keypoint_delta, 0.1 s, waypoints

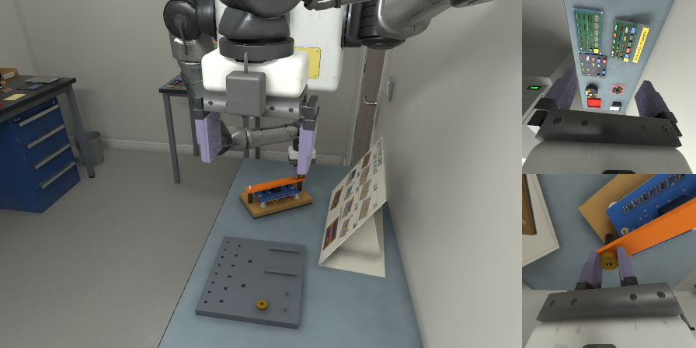R 152 673 1183, 0 100 0, -100 0 -5, 27. L -4 173 351, 0 100 0, 97 0 -24, 94. Base. Camera 779, 0 50 87, 100 0 0

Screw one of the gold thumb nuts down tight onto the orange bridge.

R500499500481501474520501526 L500500500 B501500500
